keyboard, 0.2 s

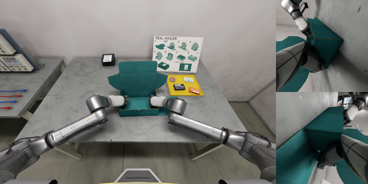R 120 641 484, 6 62 78, -100 5 4, 0, tips 17 36 121, 21 50 120, 7 49 68, -11 47 60. L -128 627 460, -9 72 69, -100 -5 -9, 17, tips 18 -47 132, 25 -82 135, 6 -79 135, -11 -76 130. Base. Head 0 49. Camera 670, 0 76 65, 100 0 0

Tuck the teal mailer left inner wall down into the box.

L> a1 f5 x17 thumb 0 -1 0 index 0 1 0 middle 0 1 0
